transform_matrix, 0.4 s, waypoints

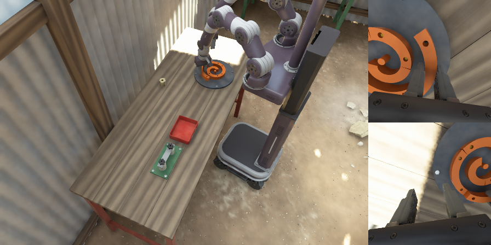R 491 -114 953, 1 0 -100, -66 75 0, 50. L 446 71 877, 0 1 -100, 64 77 0, 22. Base. Camera -212 1219 2161, 33 -47 -81, -82 -57 -1
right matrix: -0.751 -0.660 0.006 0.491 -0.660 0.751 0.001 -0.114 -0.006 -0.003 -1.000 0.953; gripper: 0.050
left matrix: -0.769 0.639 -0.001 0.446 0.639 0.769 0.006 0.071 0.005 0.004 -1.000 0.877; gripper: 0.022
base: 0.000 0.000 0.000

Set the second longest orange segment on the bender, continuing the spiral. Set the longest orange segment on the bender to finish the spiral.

right matrix: -0.752 -0.660 0.006 0.491 -0.660 0.752 0.001 -0.114 -0.005 -0.003 -1.000 0.952
left matrix: -0.762 0.647 -0.004 0.446 0.647 0.762 0.007 0.070 0.008 0.003 -1.000 0.858; gripper: 0.012
base: 0.000 0.000 -0.001
